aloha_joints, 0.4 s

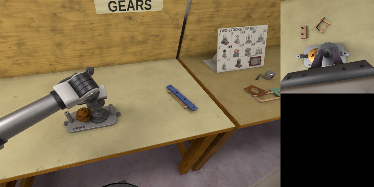R joints -69 99 80 135 110 75 -68, 706 -2 133, 59 -3 -81, -5 -100 1, 30. Torso joints 598. Base. Camera 246 -32 555, 67 -28 -68, -39 -92 0
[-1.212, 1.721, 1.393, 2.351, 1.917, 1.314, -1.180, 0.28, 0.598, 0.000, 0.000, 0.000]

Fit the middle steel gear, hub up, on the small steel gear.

[-1.223, 1.715, 1.401, 2.358, 1.928, 1.311, -1.181, 0.00, 0.598, 0.000, 0.000, 0.000]
